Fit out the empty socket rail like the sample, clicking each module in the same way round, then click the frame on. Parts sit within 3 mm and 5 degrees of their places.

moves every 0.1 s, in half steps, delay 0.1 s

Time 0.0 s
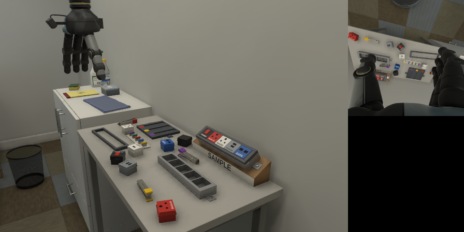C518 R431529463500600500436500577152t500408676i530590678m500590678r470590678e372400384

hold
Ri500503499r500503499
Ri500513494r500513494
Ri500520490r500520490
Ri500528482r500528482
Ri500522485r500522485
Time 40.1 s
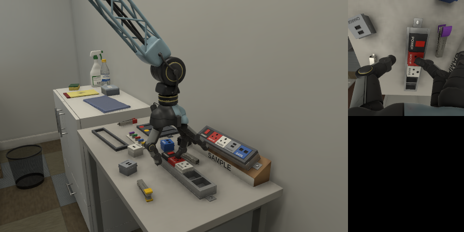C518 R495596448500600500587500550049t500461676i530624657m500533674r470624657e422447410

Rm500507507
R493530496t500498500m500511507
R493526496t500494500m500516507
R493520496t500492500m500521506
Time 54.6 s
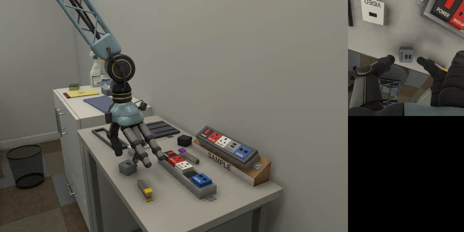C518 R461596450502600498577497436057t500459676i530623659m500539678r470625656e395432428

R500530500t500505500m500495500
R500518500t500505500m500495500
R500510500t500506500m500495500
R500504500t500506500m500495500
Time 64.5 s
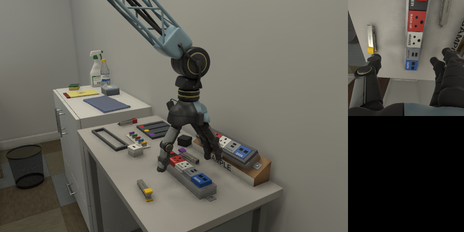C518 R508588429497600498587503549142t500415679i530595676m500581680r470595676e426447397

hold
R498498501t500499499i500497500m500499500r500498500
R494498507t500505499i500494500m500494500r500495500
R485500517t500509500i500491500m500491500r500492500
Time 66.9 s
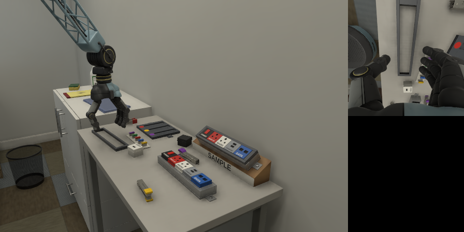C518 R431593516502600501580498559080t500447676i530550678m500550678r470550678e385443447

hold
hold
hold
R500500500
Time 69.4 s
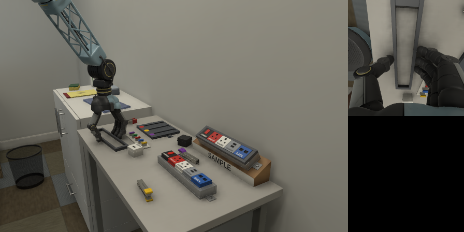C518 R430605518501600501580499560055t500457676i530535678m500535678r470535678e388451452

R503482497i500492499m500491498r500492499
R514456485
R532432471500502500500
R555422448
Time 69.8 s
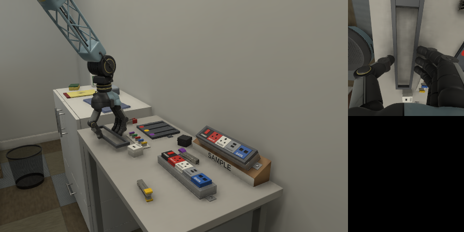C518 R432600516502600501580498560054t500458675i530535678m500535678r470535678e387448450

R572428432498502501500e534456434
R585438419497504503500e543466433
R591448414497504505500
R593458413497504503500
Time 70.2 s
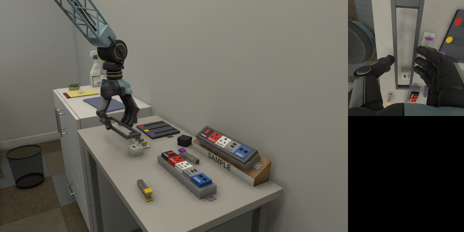C518 R447586502500600500581499558054t500458675i530535678m500535678r470535678e393439437

R594462411497504503500
R596468410497504503500
R596474410497504503500
R596480410497504503500
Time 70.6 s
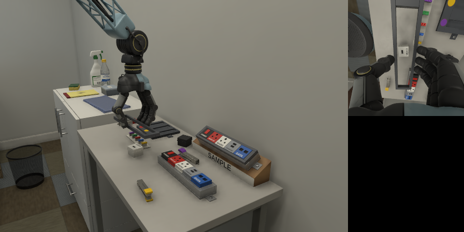C518 R466578483498600499583502556054t500458675i530535678m500535678r470535678e401436425

R596486410497506505500
R597492408
R597502408497504503500
R597512408495504503500
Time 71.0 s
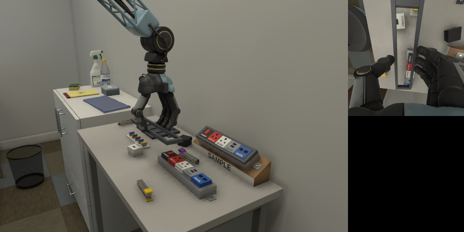C518 R486576464495600497584506553054t500458675i530535678m500535678r470535678e411438415

R594526411495504503500
R582546422497504503500
R566560437499504502500
R542564459498504501500
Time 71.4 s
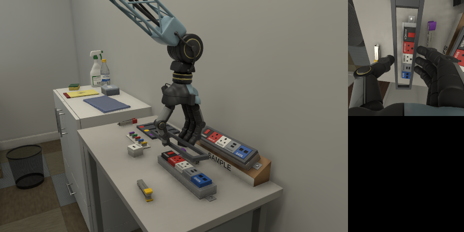C518 R503582447491600495586510551054t500458675i530535678m500535678r470535678e422447408

R522556479
R506536493
R501520498
hold
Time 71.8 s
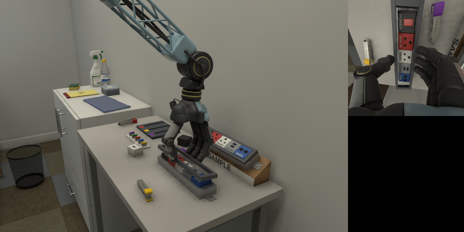C518 R508592443491599494586511550054t500458675i530535678m500535678r470535678e429457407

hold
R500498500
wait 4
R500502500
R500506500
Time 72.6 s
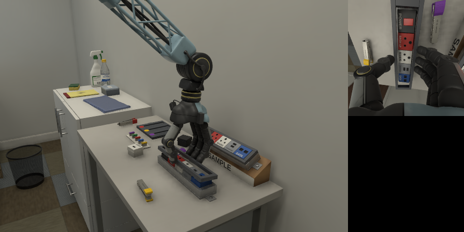C518 R508593443491599494586510549054t500458675i530535678m500535678r470535678e429457407

R500510500
R500510500
R498508499501498498500
R498508499
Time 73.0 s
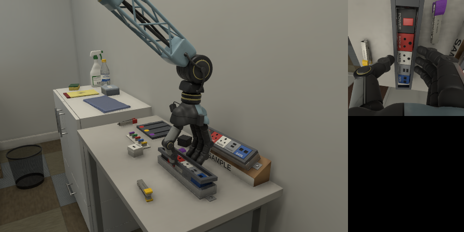C518 R508595443491599494586511549054t500458675i530535678m500535678r470535678e429458408

R496506499500500500500
R499504498
R499502496503500497500
R497502495506500491500
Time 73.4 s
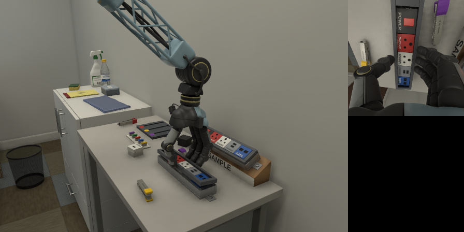C518 R507596443492599494586510550054t500458675i530535678m500535678r470535678e429458408

R495502497507500487500
R495504497508500486500
R496506499507500489500
R498506499
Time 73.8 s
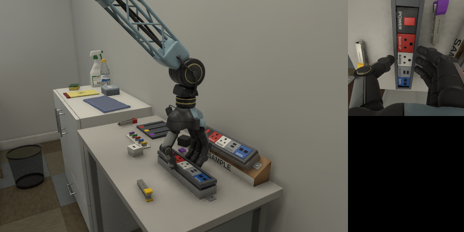C518 R507597442500600499586501550054t500458675i530535678m500535678r470535678e427453406

R500508500502500499500
R499508502
R500506500
R499506502
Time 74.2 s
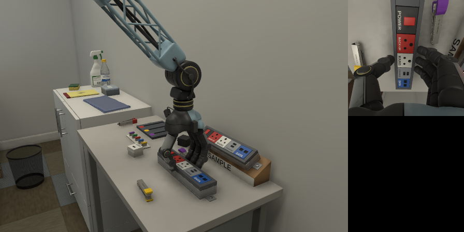C518 R507598442502600501587497550054t500458675i530535678m500535678r470535678e427452405

hold
R500500500
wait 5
R499504502t500525494i500486496m500486496r500487496
R499506502t500534490i500481495m500481495r500482495
R500512500t500535489r500482495
R498518499m500481495r500482495
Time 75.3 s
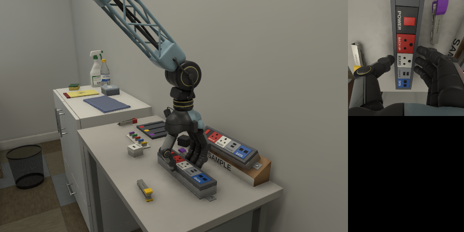C518 R507598442502600501587498550053t500458675i530534678m500534678r470534678e427453405

R498522499
R498528499i500481495
R498530499
R498530499
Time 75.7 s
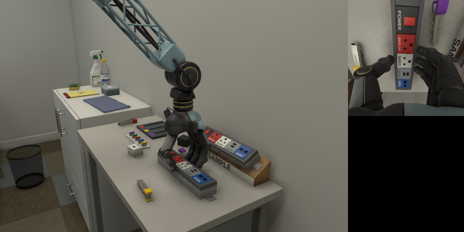C518 R507599442502600501587497550052t500459675i530534678m500534678r470534677e428453405

R498532499
hold
hold
R498520499t500519496i500491498m500490498r500491498
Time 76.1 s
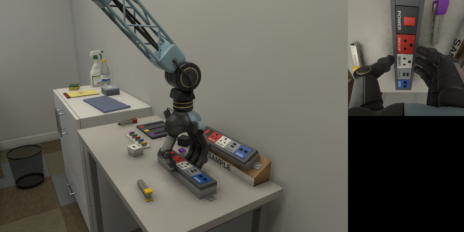C518 R507599442502600501587497550052t500458675i530534677m500534677r470534677e428454405

R498512499t500501500i500499500m500500501r500500501
R498508499t500499500i500501500m500501500r500501500
R498504499
R498500499t500499500
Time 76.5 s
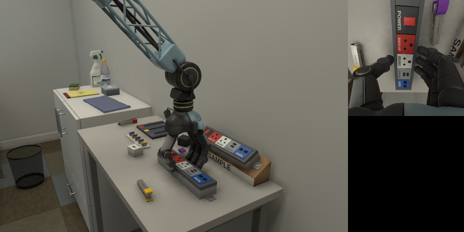C518 R507599442502600501587498550056t500457675i530536677m500536678r470536678e428453405

R500496500i500501500m500501500r500501500
R500494500t500495500i500505500m500505500r500505500
R500490500t500491500i500512500m500513500r500512500
R498476499t500488500i500514500m500514500r500514500
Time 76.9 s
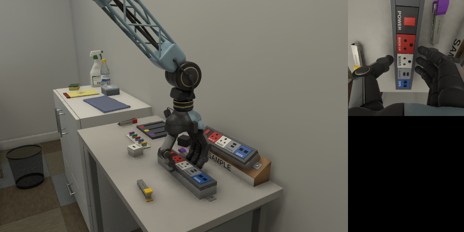C518 R507598442502600501587498550061t500454675i530539678m500539678r470539678e427453405

R496462499t500488500i500514500m500514500r500514500
R491440496t500488500i500512500m500512500r500512500
R484426492t500489500i500511500m500510500r500511500
R471416486t500493500m500507500
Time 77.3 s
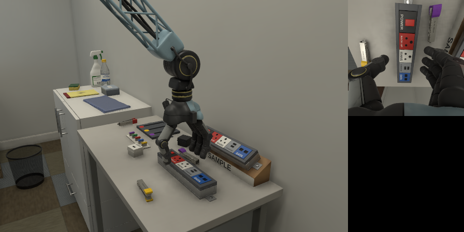C518 R506589441502600501587497550091t500441675i530555678m500555678r470555678e424448404

R463414484t500497500
R461424482t500500501
R465438483
R474462487
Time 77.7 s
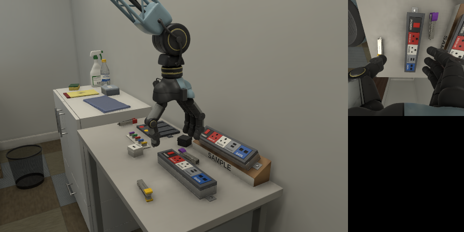C518 R498573438503600502587497550100t500436676i530560678m500560678r470560678e415434400

R485480494t500501500
R494494498
hold
hold
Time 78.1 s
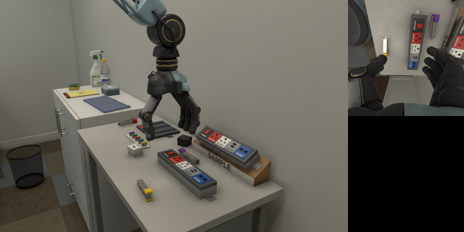C518 R496569437502600501587497550100t500437676i530560678m500560678r470560678e411429398

hold
hold
hold
hold
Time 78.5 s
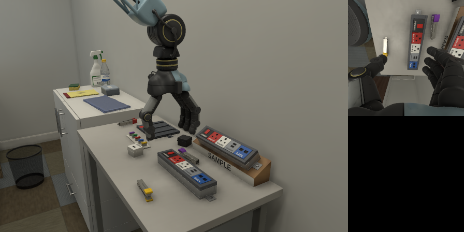C518 R496569437502600501587498550099t500438676i530560678m500560678r470560678e411429398

hold
hold
hold
hold
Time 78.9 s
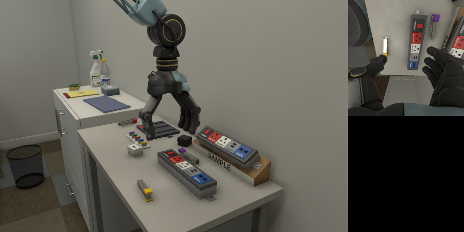C518 R496569437502600501587498550099t500438676i530560678m500560678r470560678e411429398

done
